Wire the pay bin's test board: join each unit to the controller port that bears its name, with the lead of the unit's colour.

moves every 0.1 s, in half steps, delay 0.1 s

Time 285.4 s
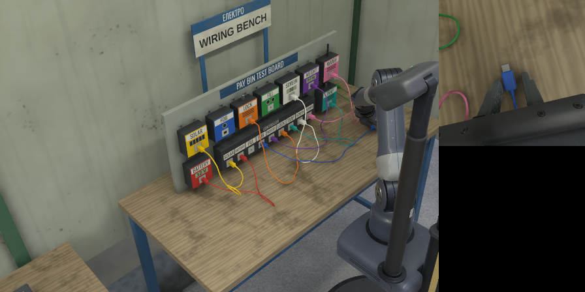C536 R642812697538587532564499423034e622708612

hold
R501502498500500500466
hold
hold
hold
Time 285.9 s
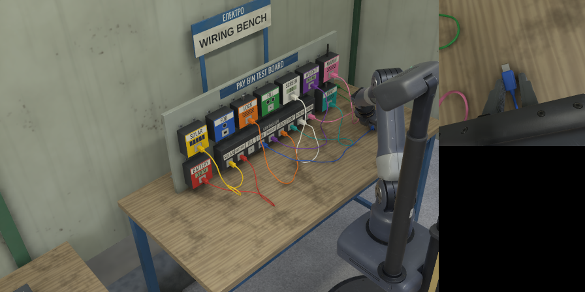C536 R642812696539587532564500423020e622708612

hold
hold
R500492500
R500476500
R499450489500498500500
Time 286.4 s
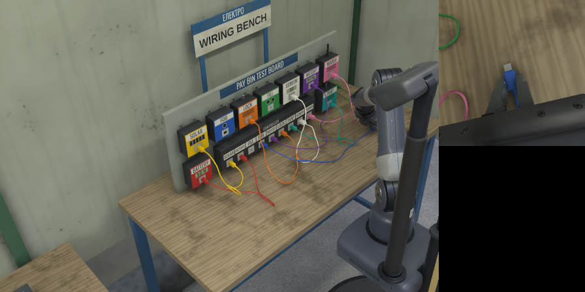C536 R642811697538587532564499423017e622708611

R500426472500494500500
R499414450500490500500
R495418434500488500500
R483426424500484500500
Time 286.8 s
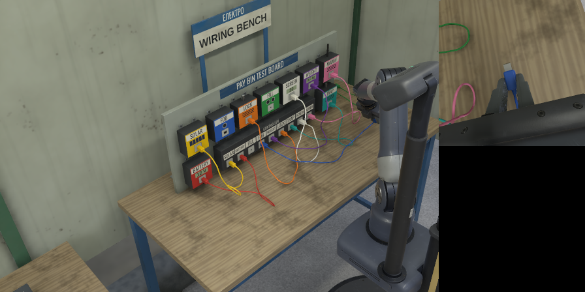C536 R642798691537587534568500426017e623702599

R464438424500478500500
R447444426498476499500
R434452430498474499500
R421460435499472502500
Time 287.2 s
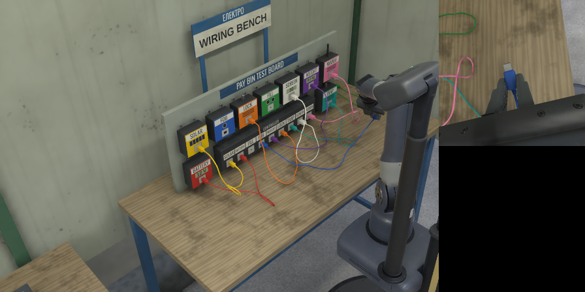C536 R634783675532586539578499438017e623695576

R415464440499470502500
R410468446499470502500
R405472448499470502500
R403476448499470502500
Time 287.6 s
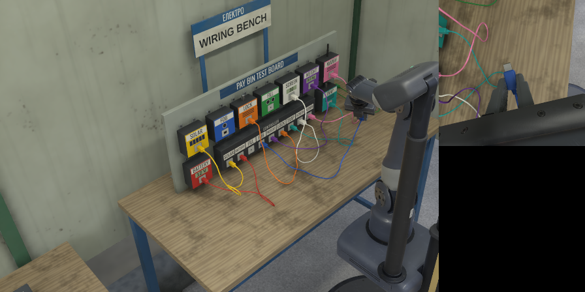C536 R616775662523586545590499456017e625694559

R400478451500470500500
R399480456500472500500
R396482456499470502500
R395484458499470502500
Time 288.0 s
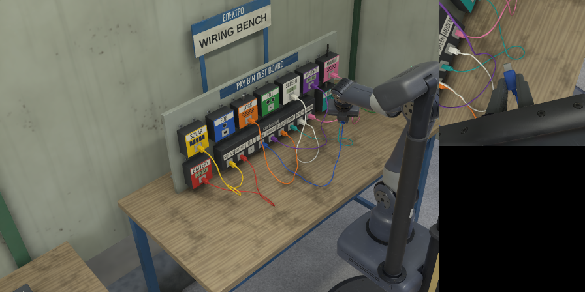C536 R594770651513586549597499477017e630695554

R395484458499470502500
R395486460499470502500
R394488459499470502500
R392488461499470502500
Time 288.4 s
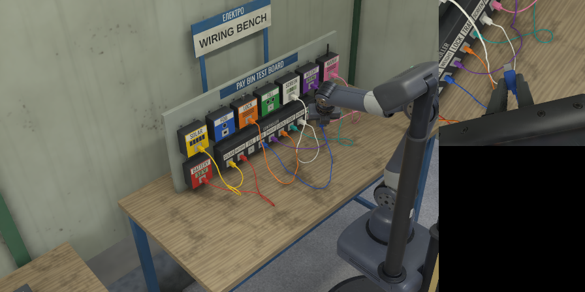C536 R569766641500586550600499502017e630694558

R391490462500470500500
R391490462500470500500
R393490463499472502500
R391490462499472502500
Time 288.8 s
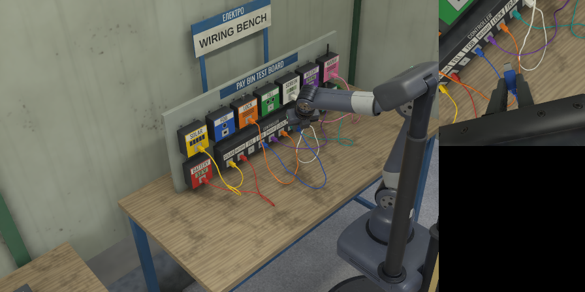C536 R548764634490586549598499521017e625694562

R391492462500470500500
R393492463499470502500
R390494464499470502500
R395494468500472503500
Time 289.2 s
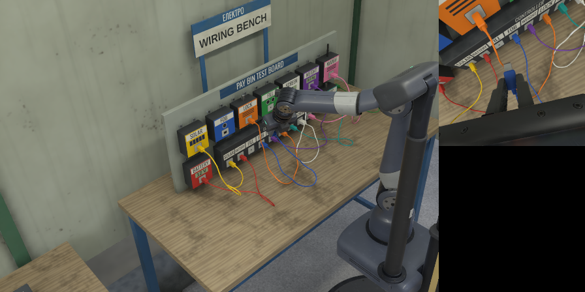C536 R522762626479587545590499544017e610695568

R395494470502472501500
R403496482500476500500
R412502503499482502500
R432506519500488503500
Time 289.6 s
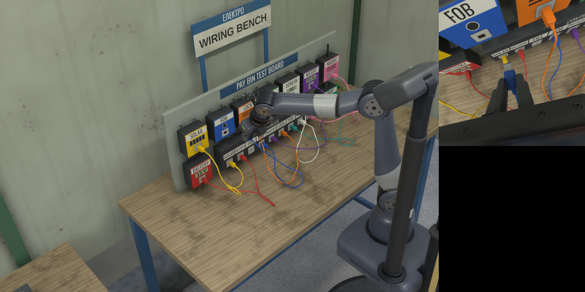C536 R499761621471587540580499560017e595699572

R457506527
R481504523
R495500512
hold
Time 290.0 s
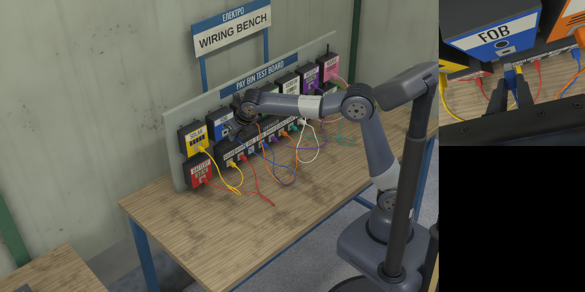C536 R491763626469587539577499563017e589702575

hold
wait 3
R504498501
hold
hold
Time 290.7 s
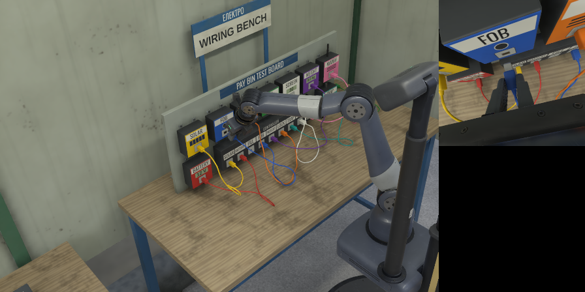C536 R491763626469586539577499563017e589702575

R502498501
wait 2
R501500506498500499500
R497502510497498497500
R494502513
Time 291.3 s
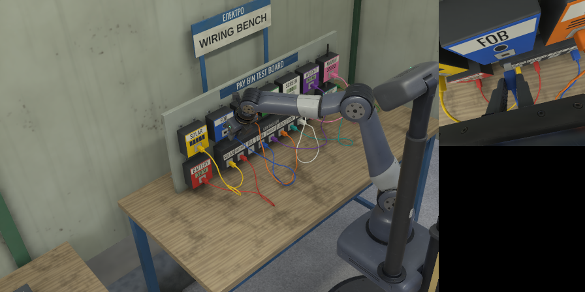C536 R490763627469587538577499564017e588703576

R494502513498498499500
R494500513
R493500512
R490498512
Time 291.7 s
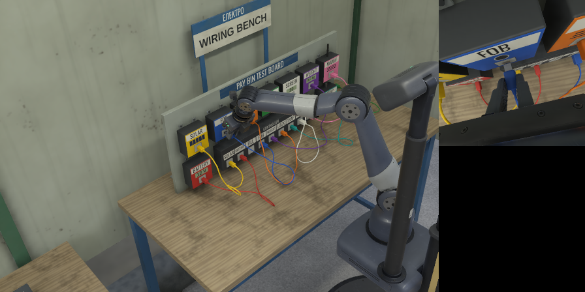C536 R488763630470588537576499565017e585704578

R490498515
R489498517502500501500
R488498518503500503500
R485498521503500505500
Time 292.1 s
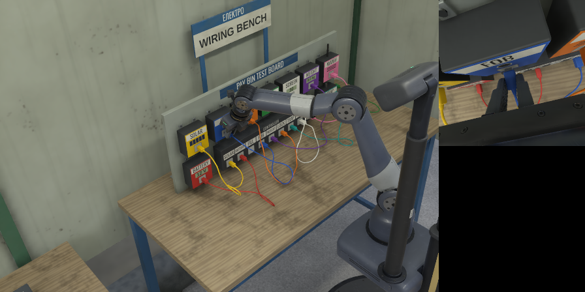C536 R487763632470588537576499565017e583706579

R482498524505500507500
R485498521
R486498520
R493498512505500504500
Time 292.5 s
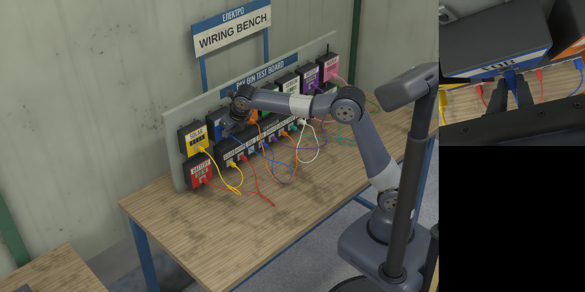C536 R486763632470588537576499565017e582706580

R500498503502500501500
R502498501
hold
hold
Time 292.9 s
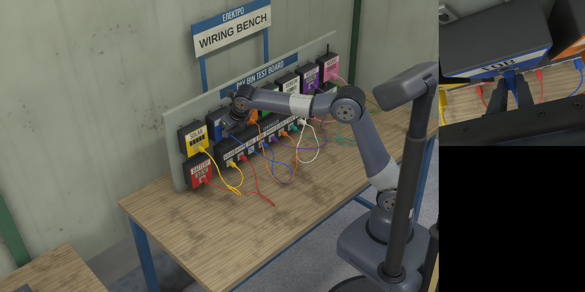C536 R486763632470588537576499565017e583706579

R502500504502502501514
hold
hold
hold
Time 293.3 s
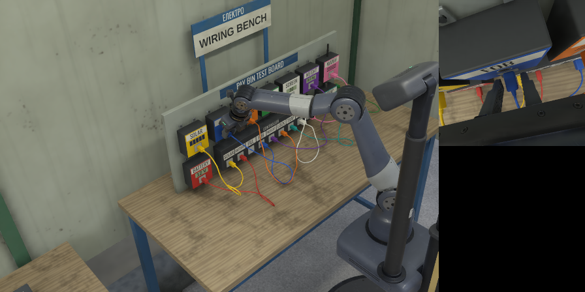C536 R486764633470588538577499564031e583706579

R504494498
R508482494
R517470488500498503500
R547464490
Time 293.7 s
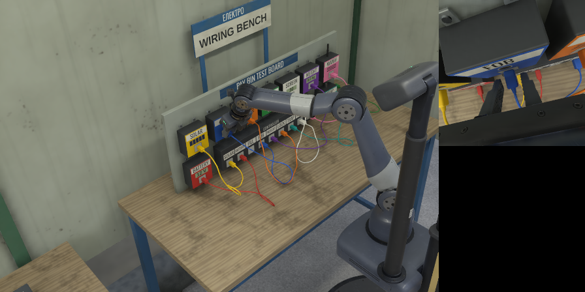C536 R487761632470587538577499564031e584705579

R578462500502500501500
R598474513502500501500
R605488524502498501500
R608494529500498500500
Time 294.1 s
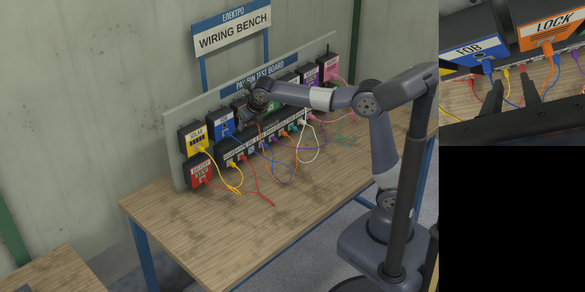C536 R504755632468587538576500565031e598699575

R610496531
R607496531500498500500
R605496530
R605498532501498498500
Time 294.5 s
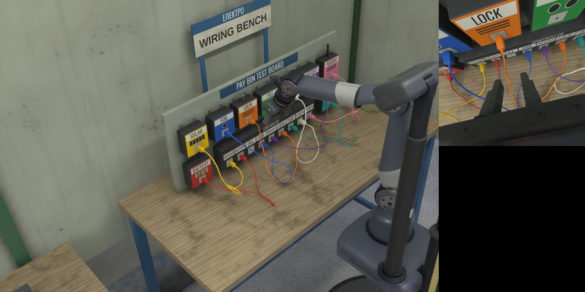C536 R531754639466586538575500566031e618694567

R604500534500496497500
R606500535
R604502534500496500500
R603504536501496498500
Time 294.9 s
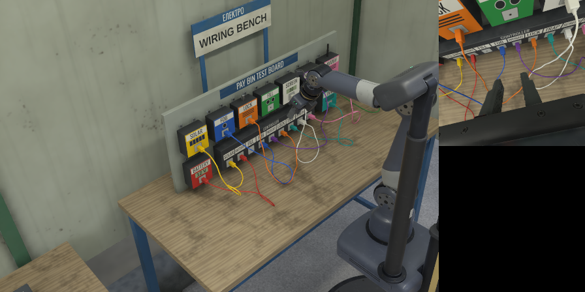C536 R554754646465586536573500569031e627694559

R603504538501496498500
R602506540501496498500
R602506540501496498500
R601508541498494499500
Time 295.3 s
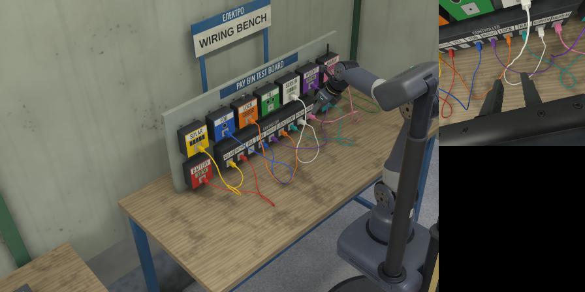C536 R573755653464586536571500571031e628695555

R599510543498494499500
R598512547501494498500
R596514548501494498500
R596518550500492497500
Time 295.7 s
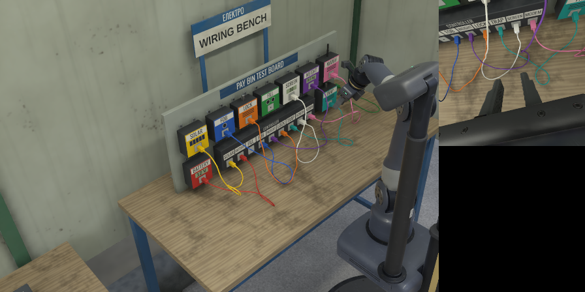C536 R596758662463586534567500574031e625694557

R595518552500492497500
R595522555501492498500
R591526557500490500500
R587528558500490500500
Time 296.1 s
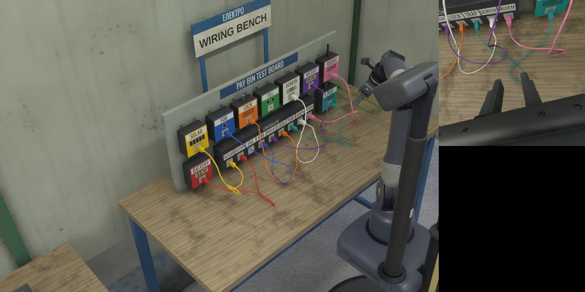C536 R616762672461586531562500579031e625694570

R584532562501490498500
R579536565501488498500
R573540565500486500500
R566544570500484500500
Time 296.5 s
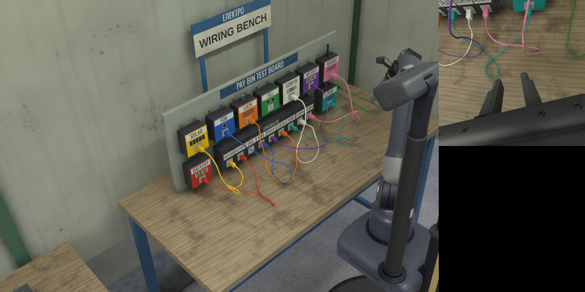C536 R635769686458586527554500584031e632698589

R561548574501484498500
R551554576501484498500
R543558577501482498500
R532562578501480498500
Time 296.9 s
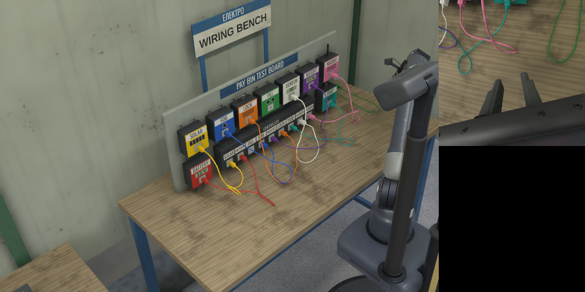C536 R648781702455587521543500590031e643709610

R520566579500480500500
R509568577500480500500
R500566572501480498500
R497550554503486500500
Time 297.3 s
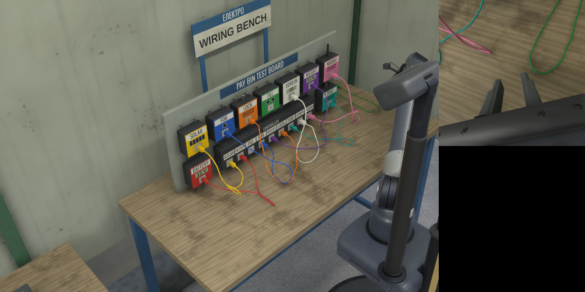C536 R652796719452587514528500596031e650729630

R496530533502492501500
R499510514
R497502503
R498498499501500498500
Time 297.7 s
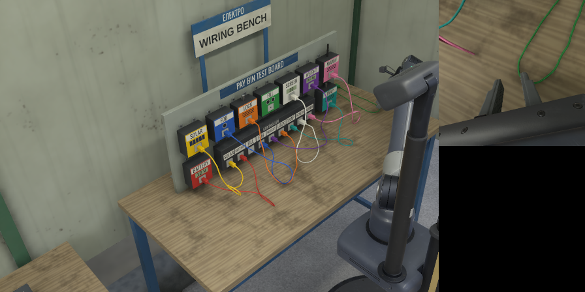C536 R652802725451586511522500597031e652744639

hold
hold
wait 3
R497496497
hold
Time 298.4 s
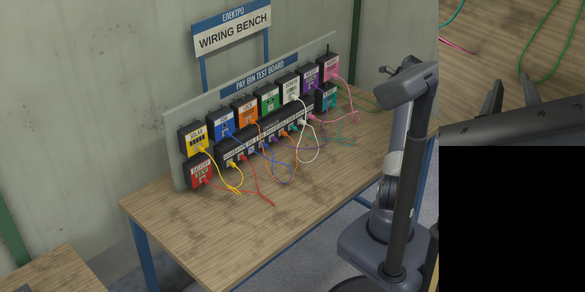C536 R652802726452587511522500598031e652744639

hold
R500500497
hold
R497504500500498500491
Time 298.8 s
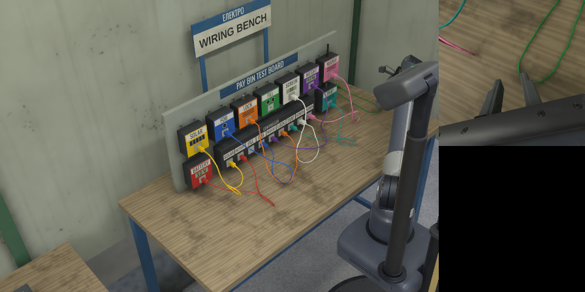C536 R651802725452587511522500598031e652744639

R492512506500496500500
R489526514500494500500
R486538517502492501500
R489542514500494500500
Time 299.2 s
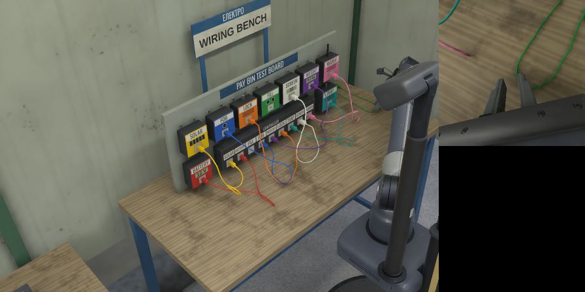C536 R650806728451587510519500598022e651748641

R495532506
R500518500
R500506497
hold
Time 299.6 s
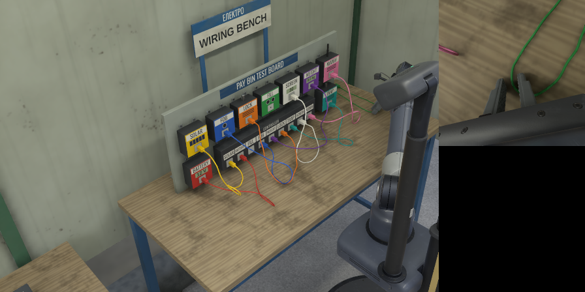C536 R649813729451587508517500599022e651754644

hold
hold
R498498499502500501478
hold
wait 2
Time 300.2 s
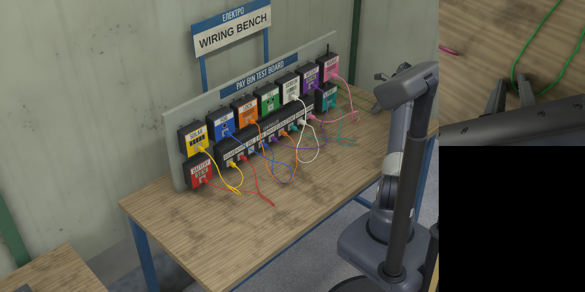C536 R649813729451586509517499599022e651754644

hold
hold
R501498498
hold
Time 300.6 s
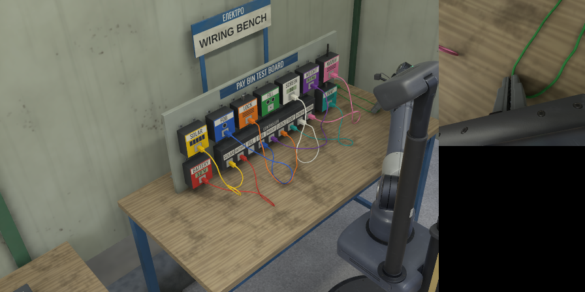C536 R649813729451586509517499599002e651754644

R501492496
R502480494
R512476479
R527484458
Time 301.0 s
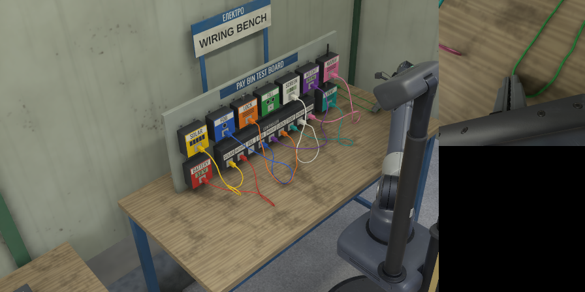C536 R649810729451586509517499599002e651753643

R537494442
R538498438
R539498437
R539498437
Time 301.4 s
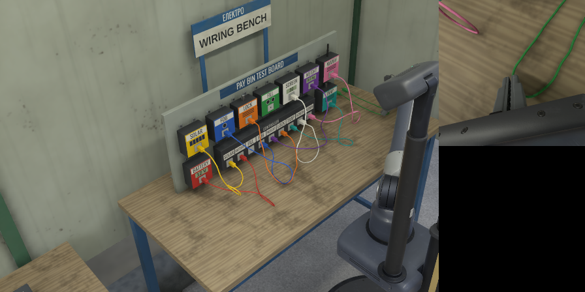C536 R657809716450586509517499599002e654740636

R541498438
R541498438
R538498438
R538498438
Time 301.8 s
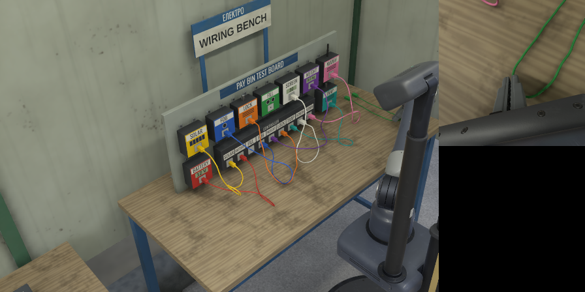C536 R666809703450586509517499599002e657730627

R540500439
R540500439
R531504450
R518514468
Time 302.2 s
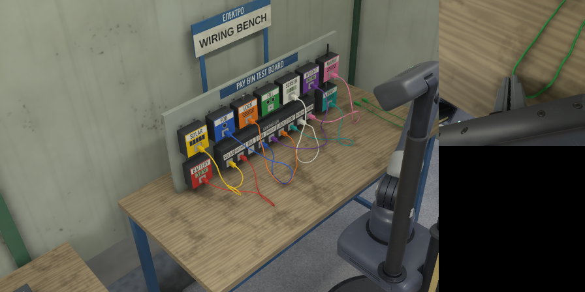C536 R674810688450586509517499599002e661723619

R510516485
R502508494498500499500
hold
hold
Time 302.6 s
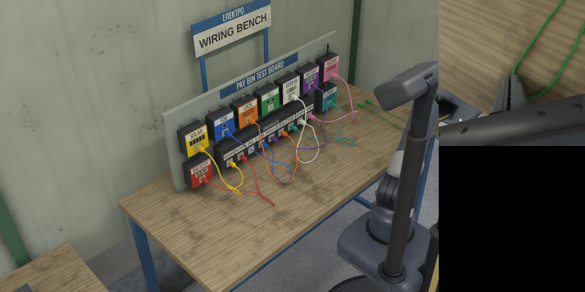C536 R676812686451587509517500599002e662724618

hold
hold
R499500502
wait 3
R498498499500500500529
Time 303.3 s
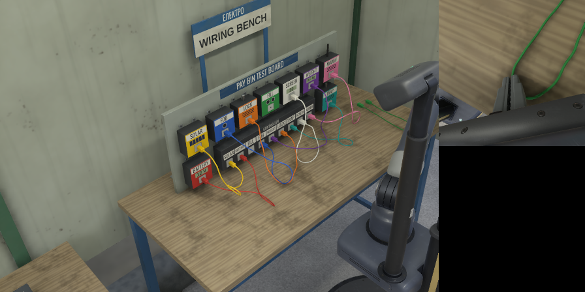C536 R676812687451587509517500599002e662724618

hold
hold
hold
hold
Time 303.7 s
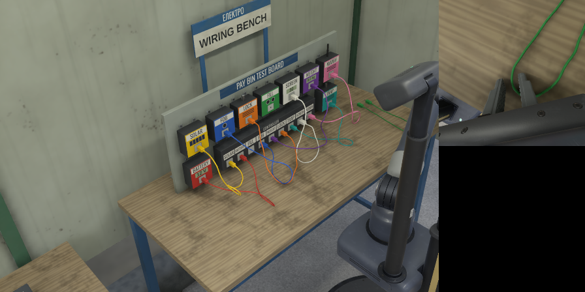C536 R676812687451587509517500599031e662724618

hold
R498490499
R498474499
R490454510501506498500
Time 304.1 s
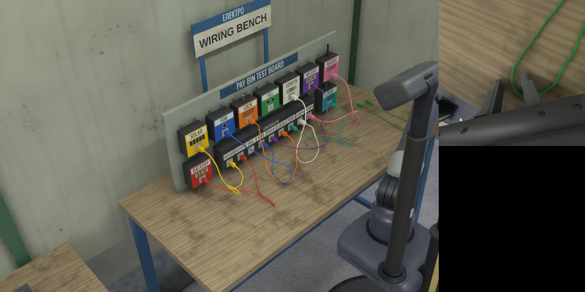C536 R676809687451587509517500599031e661723618

R473438532500514500500
R456434557500524500500
R447442573500532500500
R440452583502536501500
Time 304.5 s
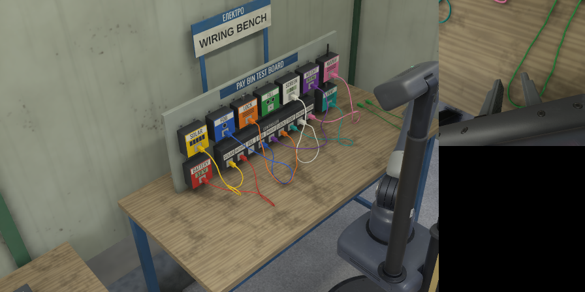C536 R669798696453587515530500595031e657720617

R438458584502536501500
R438464584500538500500
R438472584500538500500
R438488584502538501500
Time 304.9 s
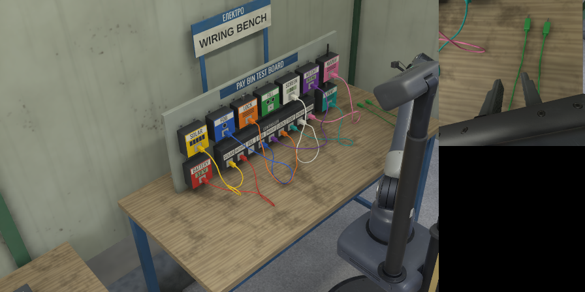C536 R656789715459587528556500583031e650720621

R439504584502538501500
R442524579502536501500
R450550570500532500500
R465560552500524500500
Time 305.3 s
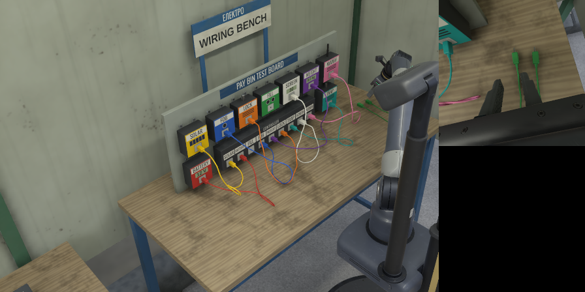C536 R644792734468587538576500565031e643726629

R480548528503514500500
R491530511
R499512502500502500500
R501502498
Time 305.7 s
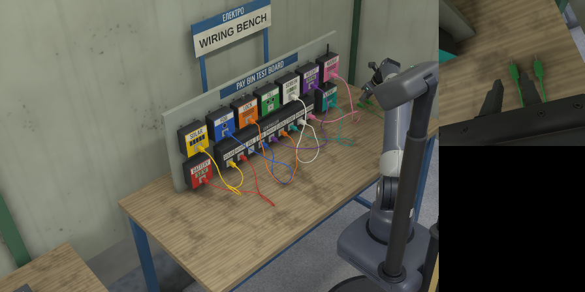C536 R640802740472587541582500557031e639732635

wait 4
R501498496
hold
hold
hold
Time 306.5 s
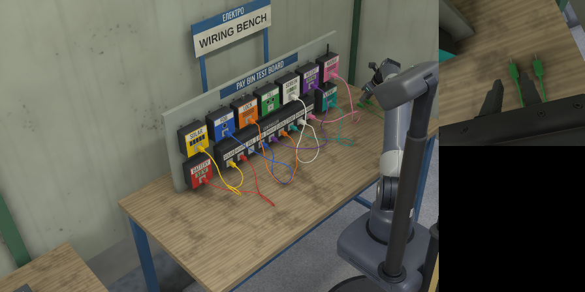C536 R640802740472587541582500557031e640731635

R495508509500498500500
R490520518500494500500
R490536518500494500500
R494544511
R496538505
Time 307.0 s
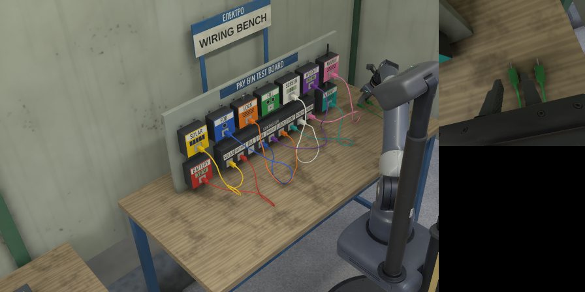C536 R639808743470587540580500560031e640738639

R500526500
R501510498
hold
R500500497
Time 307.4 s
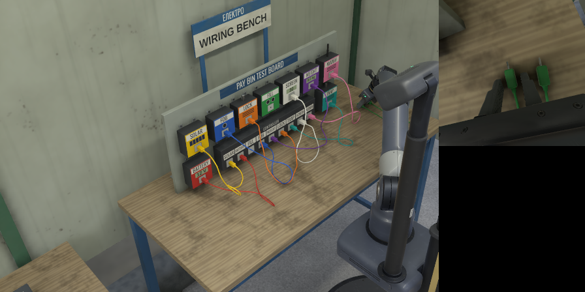C536 R638813743470587540580500560031e640739640

hold
R500500497500498500469
hold
R503500500501500498500
hold
